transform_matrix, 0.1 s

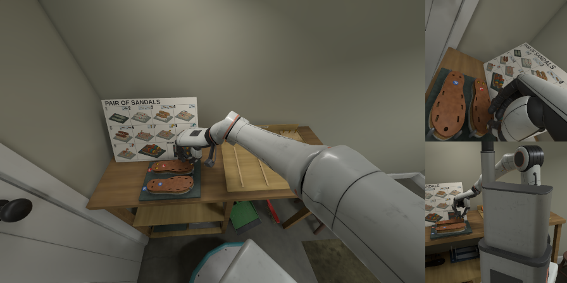R 204 551 880, -5 17 -98, -30 94 18, 11, tips 22 51 176, 34 84 178, 9 84 178, -14 57 94, -31 55 84. Base. Head 43 46. Camera -1 212 1389, 51 47 -72, 68 -73 0
matrix: -0.954 -0.296 -0.051 0.204 -0.300 0.938 0.172 0.551 -0.003 0.180 -0.984 0.880; gripper: 0.011; thumb: 0.022 0.051 0.176; index: 0.034 0.084 0.178; middle: 0.009 0.084 0.178; ring: -0.014 0.057 0.094; little: -0.031 0.055 0.084
base: 0.000 0.000 0.000
head: 0.750 0.804

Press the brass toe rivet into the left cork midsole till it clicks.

matrix: -0.953 -0.298 -0.049 0.205 -0.302 0.938 0.173 0.550 -0.006 0.180 -0.984 0.868; gripper: 0.016; thumb: 0.020 0.046 0.177; ring: -0.014 0.058 0.093; little: -0.030 0.055 0.084
